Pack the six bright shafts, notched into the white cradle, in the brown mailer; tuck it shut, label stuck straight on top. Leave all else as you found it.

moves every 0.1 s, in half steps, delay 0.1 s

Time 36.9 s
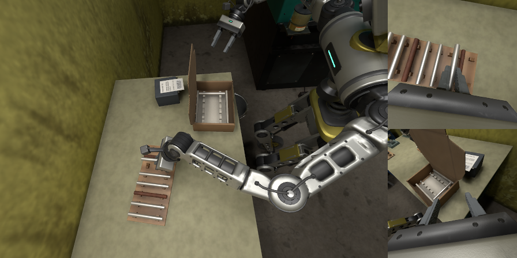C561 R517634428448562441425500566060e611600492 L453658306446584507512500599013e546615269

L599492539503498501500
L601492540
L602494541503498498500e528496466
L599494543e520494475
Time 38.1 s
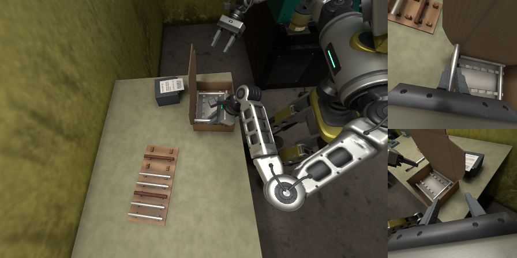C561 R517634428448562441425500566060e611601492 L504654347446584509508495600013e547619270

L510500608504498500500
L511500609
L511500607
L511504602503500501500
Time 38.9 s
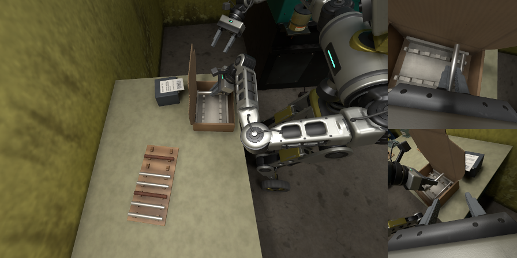C561 R517634428448562441425500566060e611601492 L508662387446583510506492600013e538623309

L500528500
hold
hold
hold
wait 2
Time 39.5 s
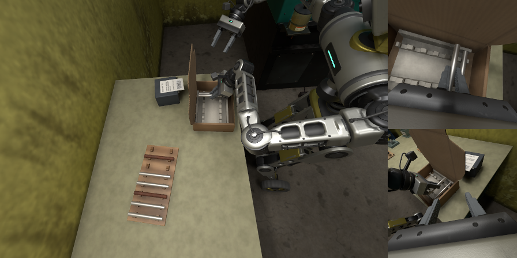C561 R517634428448562441425500566060e611601492 L508667388446583510506492599013e540626310

hold
L502508499
L502518499
L500522500
L500518500
L500516500
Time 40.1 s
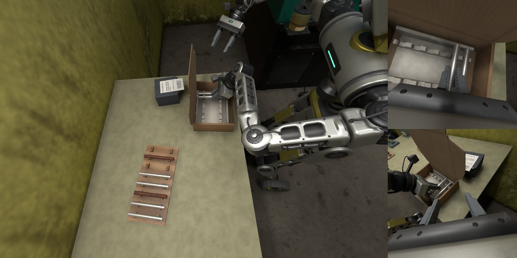C561 R517634428448562441425500566060e611601492 L508670387446583510506492599013e540628310

L500514500
hold
L500502500500500500510
L500502500500500500508
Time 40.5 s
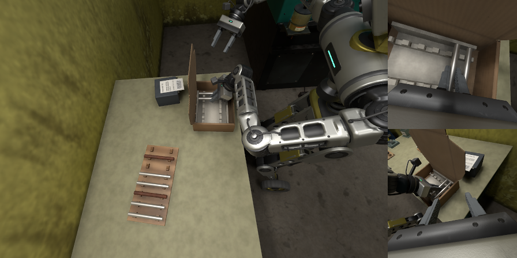C561 R517634428448562441425500566060e611601492 L508673387446583510506492599013e541629310

hold
hold
hold
hold
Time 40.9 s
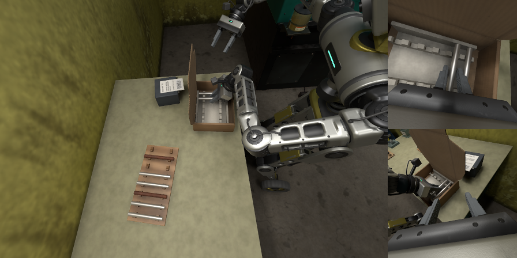C561 R517634428448562441425500566060e611601492 L508673387446583510506492599021e541629310

hold
L500478500
L500454500
L500430496
L496418486500500500506
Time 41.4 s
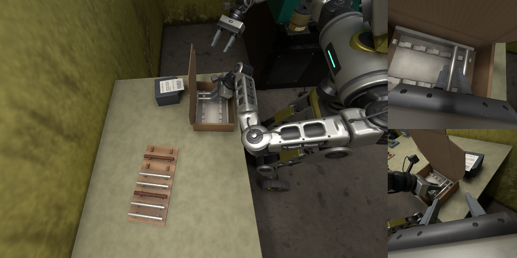C561 R517634428448562441425500566060e611601492 L508668387446583510506492599021e540627310

L485434458
L474460426497502499500
L467480407
L466492406
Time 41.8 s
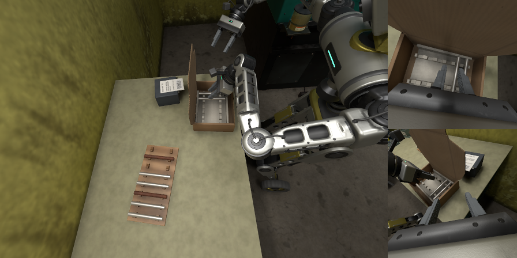C561 R517634428448562441425500566060e611601492 L505654378446583510507492600027e538621302

L467496405497502499500
L466496403
L466496403498502501500
L466498403498502501500
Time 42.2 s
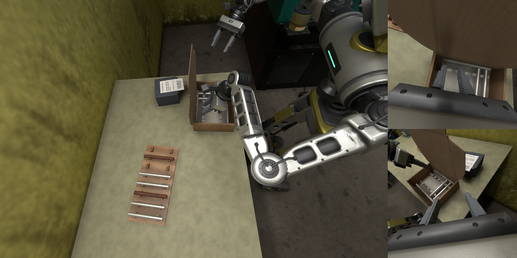C561 R517634428448562441425500566060e611601492 L498653357446584510508494599027e541619282

L466498403497502499500
L465496404e534480435
L460498407497500499500e534482442
L452502410496502500500e530484455
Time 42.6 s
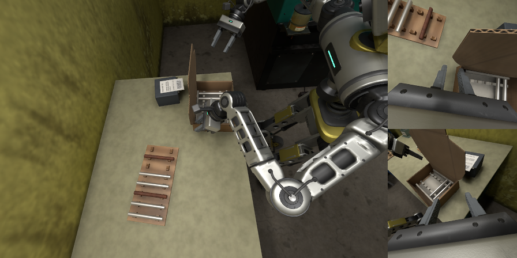C561 R517634428448562441425500566060e611601492 L490652336446584509509495599027e549616265

L444508417
L436510422498502501500
L427514430498502501500
L422518438
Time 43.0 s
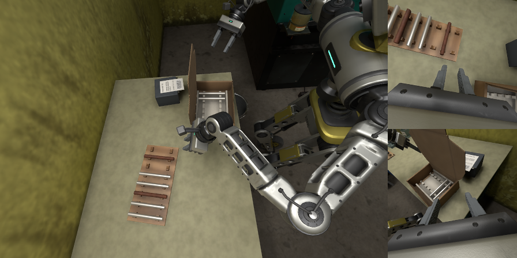C561 R517634428448562441425500566060e611600492 L478653317446584508511497599027e555614258

L419520445498502501500
L418522446496502500500
L418520450
L425518453498502501500
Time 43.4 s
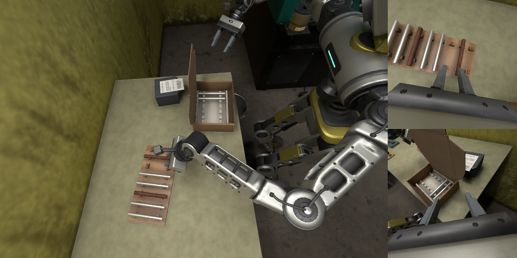C561 R517634428448562441425500566060e611600492 L460658303446584508512499599027e551614262

L441514464
L462510477498500501500
L480504491
hold
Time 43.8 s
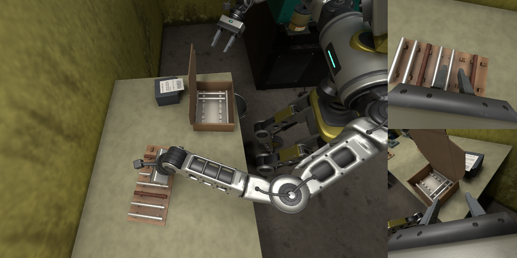C561 R517634428448562441425500566060e611600492 L447661295446584507513500599027e546614270

hold
hold
hold
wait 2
L500516500
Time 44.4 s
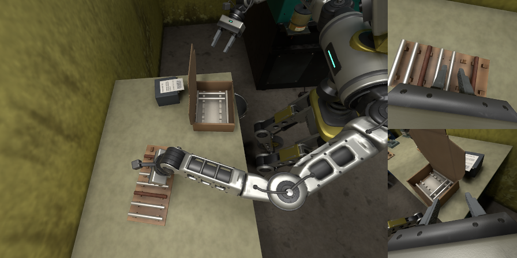C561 R517634428448562441425500566060e611601492 L447661295446584507513500599027e546614270

L502534499
L502542499
L500538500
L500534500
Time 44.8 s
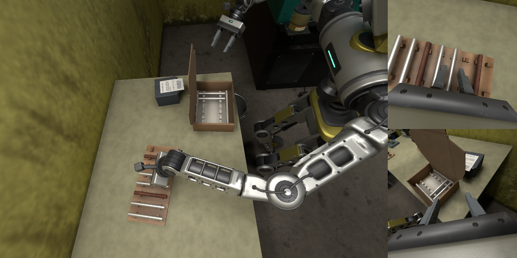C561 R517634428448562441425500566060e611601492 L447667295446584507513500599027e546617271

L500528500
L500514500
L500504500
hold
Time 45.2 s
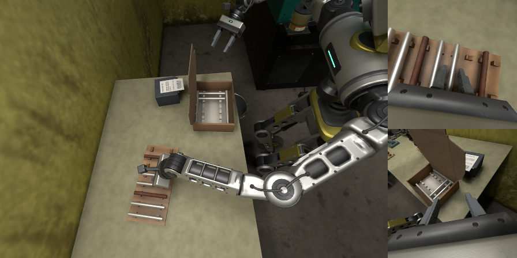C561 R517634428448562441425500566060e611601492 L447673295446584507513500599027e546619272

L500500500500500500473
hold
hold
hold
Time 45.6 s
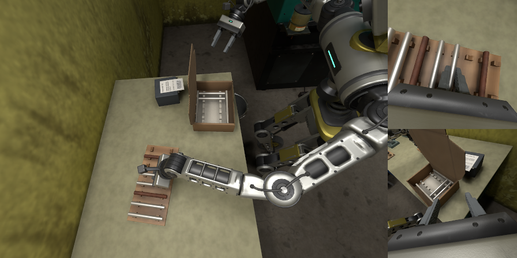C561 R517634428448562441425500566060e611601492 L447673295446584507513500599013e546619272

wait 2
L500478500
L503452501
L514428507
L531422518
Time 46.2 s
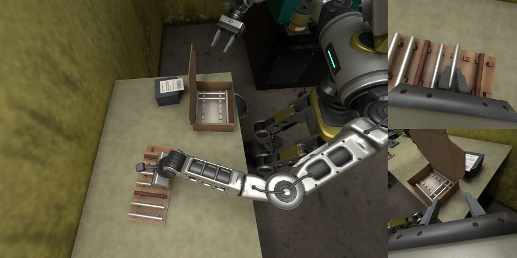C561 R517634428448562441425500566060e611601492 L447666295446584507513500599013e546617271

L557442533500498500500
L580470546
L591488553
L592490555502498499500
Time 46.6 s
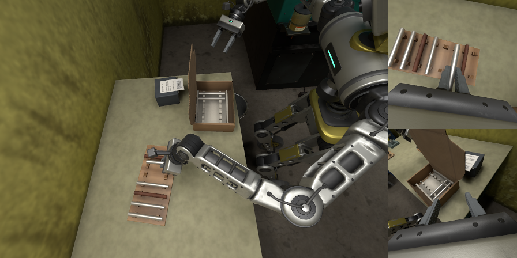C561 R517634428448562441425500566060e611601492 L461656303446584506512500599013e551613262

L591490553
L591492553502498499500e518494479
L591492556
L590490559502498499500
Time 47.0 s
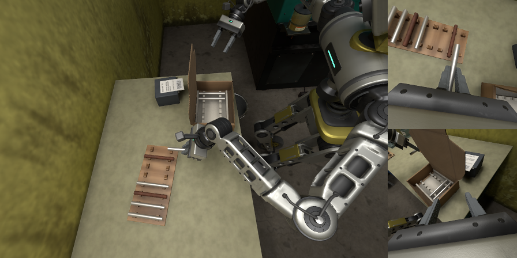C561 R517634428448562441425500566060e611601492 L481653315445584506510499599013e556613256

L584492568
L573494577
L559498588502498499500
L544502595
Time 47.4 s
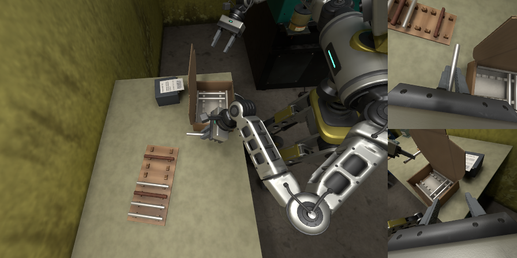C561 R517634428448562441425500566060e611600492 L498651330445584506509499600013e554614258

L531504601
L520502606500498500500e449508594
L513504606
L513506606502498499500
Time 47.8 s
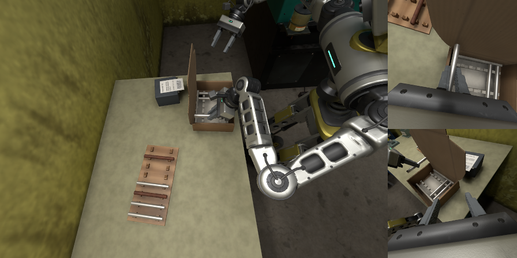C561 R517634428448562441425500566060e611601492 L504652353446584505507498600013e544618276

L513506606
L513510601
L510534579501500502500
L507556552
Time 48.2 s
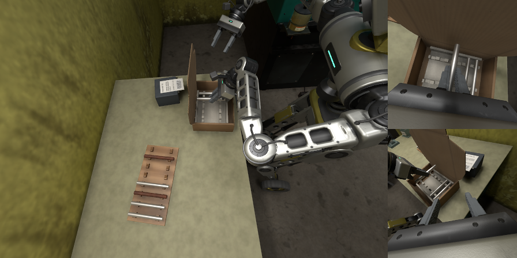C561 R517634428448562441425500566060e611601492 L507655375446584505506498600013e538620298

L503560524
L502546506
L500524500
hold
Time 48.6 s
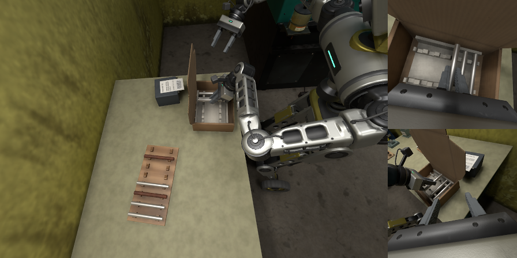C561 R517634428448562441425500566060e611601492 L508666380446584506506497600013e539625305

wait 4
L500500500
hold
hold
L500510500
L501518502
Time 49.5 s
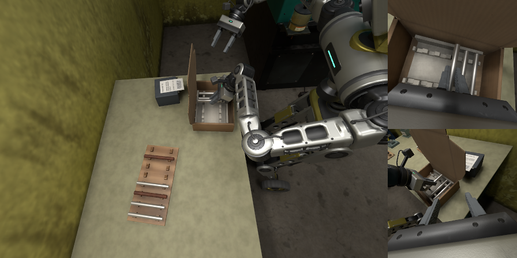C561 R517634428448562441425500566060e611601492 L507667380446584506506497600013e539626304

L501520502
L501518502
L500516500
L500514500
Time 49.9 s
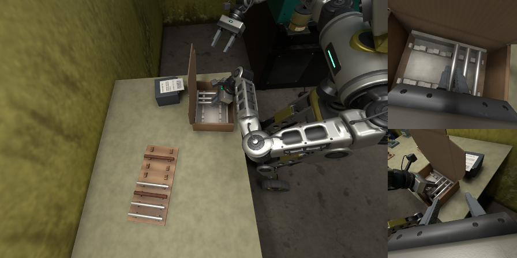C561 R517634428448562441425500566060e611601492 L508671380446584506506497600013e540627305

hold
L500502500500500500510
L500502500500500500508
hold
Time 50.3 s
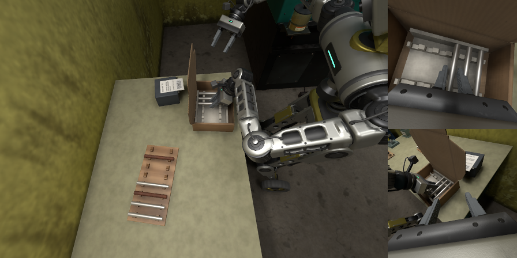C561 R517634428448562441425500566060e611601492 L507673380446584506506497600022e540628305

hold
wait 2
L500478500
L500454500
L498428497
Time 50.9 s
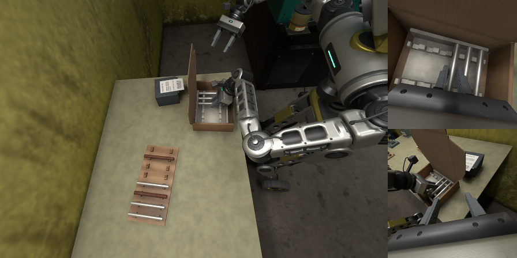C561 R517634428448562441425500566060e611601492 L508671380446584506506497600021e540628305

L496418486500500500506
L482432457500502500500
L470458427
L463480409
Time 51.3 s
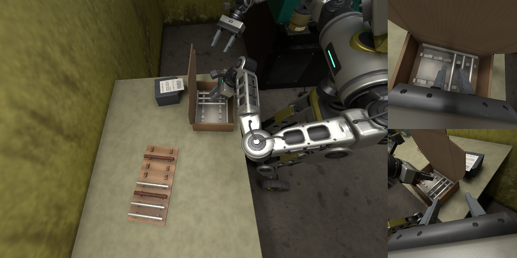C561 R517634429448562441425500566060e611601492 L506656376445584506507497600027e538621301

L461490406
L461492406497502499500
L461494406
L461494406
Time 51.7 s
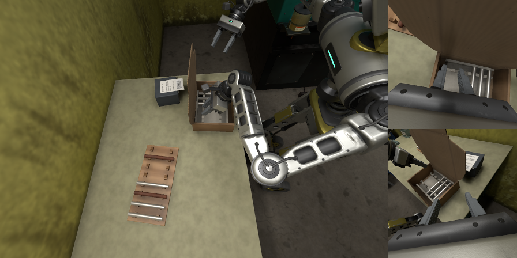C561 R517634428448562441425500566060e611601492 L498652355446584506508498600027e541618282

L461494406500502500500e534482426
L461494406e535480432
L458494405e536484441
L453498409498502501500e534490452
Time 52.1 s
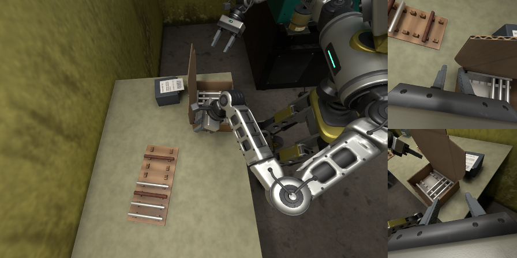C561 R517634428448562441425500566060e611601492 L489651335446584507510498600027e549615266

L448504412e528490463
L441510419
L434512423
L432518427500502500500
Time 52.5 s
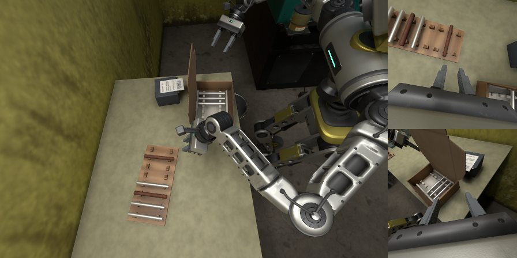C561 R517634428448562441425500566060e611600492 L478651315446584507511499599027e555612257

L428522432
L426524436498502501500
L426524436
L427522438
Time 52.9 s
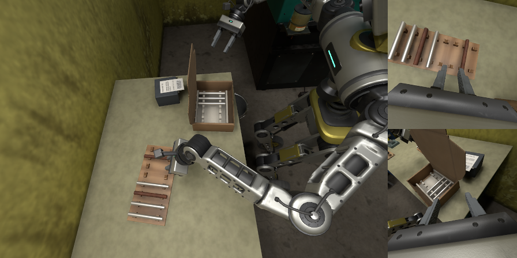C561 R517634428448562441425500566060e611600492 L462656300446584507512499599027e554613259

L434520445498502501500
L450516459
L466510472
L481504486
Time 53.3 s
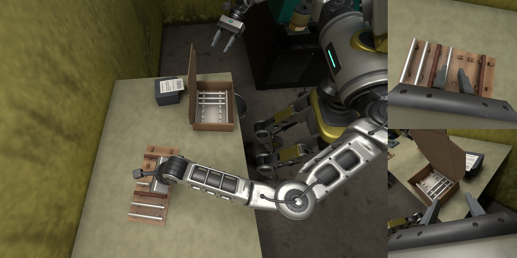C561 R517634428448562441425500566060e611600492 L448661287446584507513500599027e548614266

hold
hold
hold
hold
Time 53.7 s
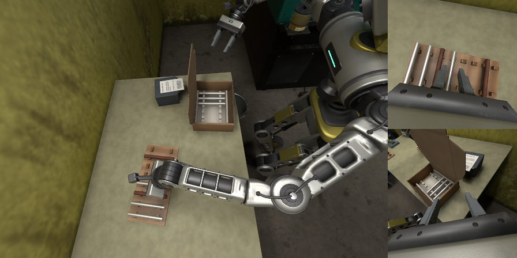C561 R517634428448562441425500566060e611600492 L446661285446584507513500599027e547614269

hold
hold
L500516500
L500534500
L500542500
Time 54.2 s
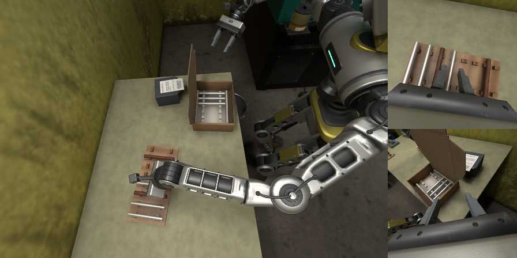C561 R517634428448562441425500566060e611600492 L446664285446584507513500599027e547614269

L500540500
L500534500
L502526499
L500514500
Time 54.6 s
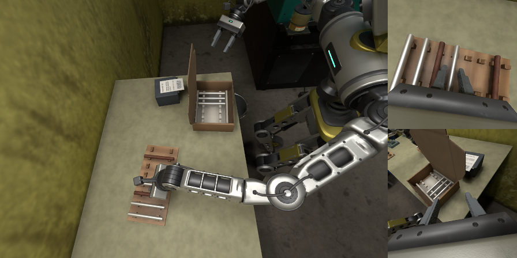C561 R517634428448562441425500566060e611600492 L446672285446584507513500599027e547618270

hold
hold
L500500500500500500473
hold
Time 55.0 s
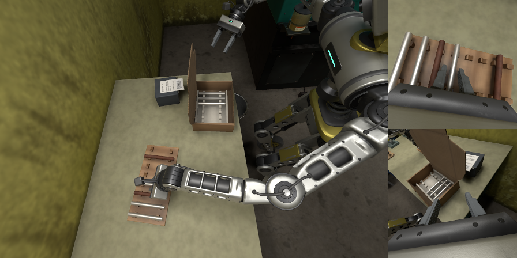C561 R517634428448562441425500566060e611600492 L446673285446584507513500599027e546618271

hold
hold
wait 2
L500478500
L503454501
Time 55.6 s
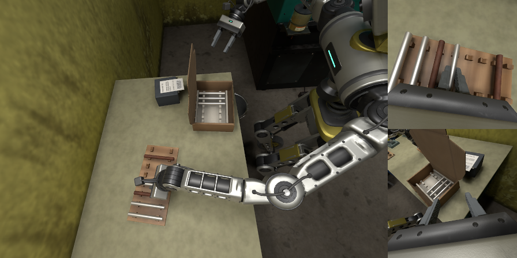C561 R517634428448562441425500566060e611600492 L446673285446584507513500599013e546618271

L513428509
L527420520
L552442540
L573472555500498500500
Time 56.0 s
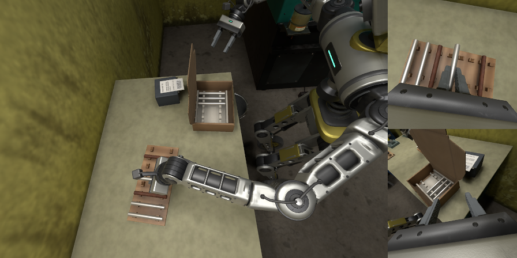C561 R517634428448562441425500566060e611600492 L450658289445583507513500599013e549613265

L584488560
L586490564499498498500
L586492564
L584492565
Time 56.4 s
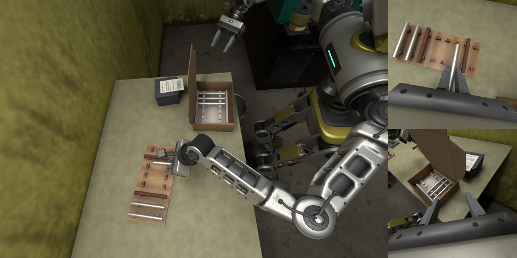C561 R517634428448562441425500566060e611600492 L468654302445584505511501599013e556613257

L583492563500498500500
L584492565e502496496
L584492568
L577490572499498498500
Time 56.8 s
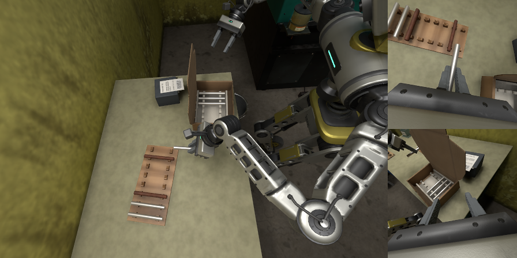C561 R517634428448562441425500566060e611600492 L487653316445583504510501599013e558613254

L568496580
L557498589
L543500596500498500500
L529502600
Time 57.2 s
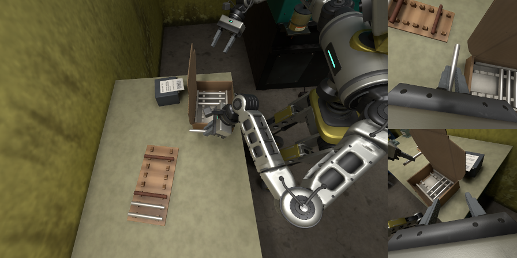C561 R517634428448562441425500566060e611601492 L501652334446584503509502600013e552615261

L521506603
L515506605500500500500
L513506606e464504604
L513510601500498500500e474502600
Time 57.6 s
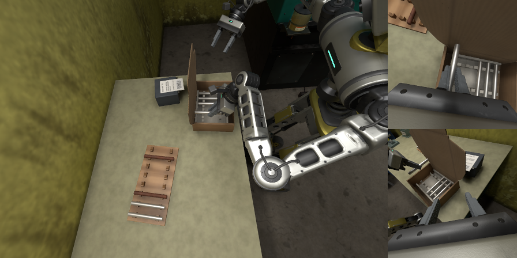C561 R517634428448562441425500566060e611600492 L505653357446584502508502600013e541619282

L509534577
L507560552
L505562526
L502546506
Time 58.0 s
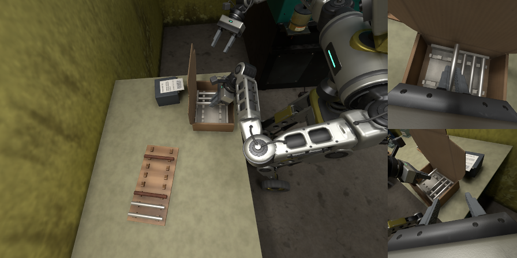C561 R517634428448562441425500566060e611600492 L507662372446584502507503600013e538622299

L500524500
hold
hold
L502498499498500501500
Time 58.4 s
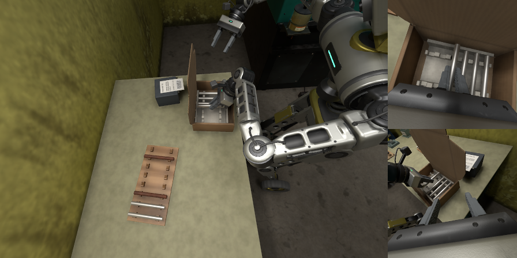C561 R517634428448562441425500566060e611600492 L507667372446584502507502600013e539625299

hold
L500498500
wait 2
L500510500
L502520499
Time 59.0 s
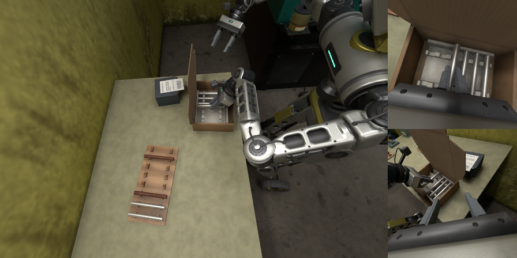C561 R517634428448562441425500566060e611600492 L507667372445584501507503600013e539625299

L502522499
L502518499
L502516499
L500512500
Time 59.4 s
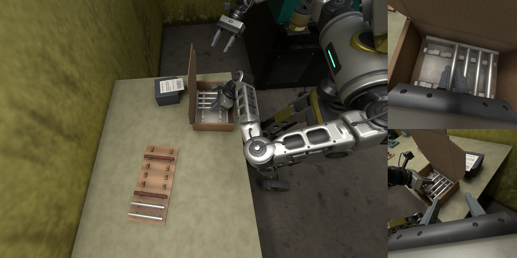C561 R517634428448562441425500566060e611600492 L507671372445584501507503600013e540627299

L500506500
L500502500500500500510
L500502500500500500508
hold
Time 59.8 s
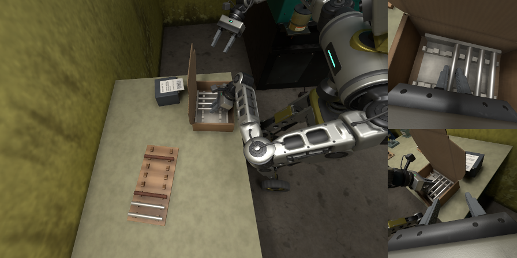C561 R517634428448562441425500566060e611600492 L507673372445584501507503600023e541627299

L500500500
hold
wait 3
L500478500
L499452498
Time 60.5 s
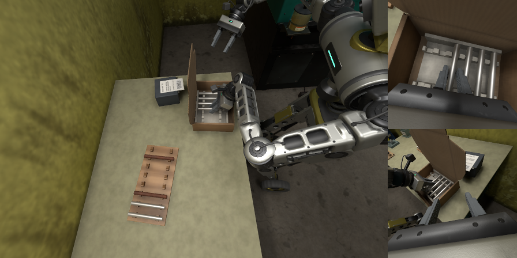C561 R517634428448562441425500566060e611600492 L507673372445584501507503600021e541628299

L496426493
L494416483
L479436452497500499500
L464468421
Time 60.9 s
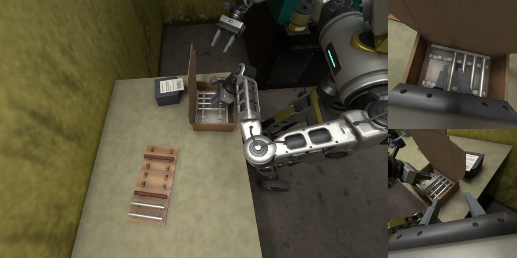C561 R517634428448562441425500566060e611600492 L506658370445584501507503600021e538621298

L454490406497502499500
L454498402496502500500
L454500402
L455500403496502500500
